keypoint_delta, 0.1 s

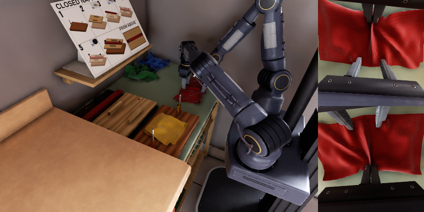R 265 665 1018, -16 98 8, 45 0 89, 2. L 166 655 1061, 4 100 -2, -45 0 -89, 50. Base. Camera 680, 1 61 79, 100 -1 0

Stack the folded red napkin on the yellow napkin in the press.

R500502500504500504500500496 L493498504503500503498500495 B500500500
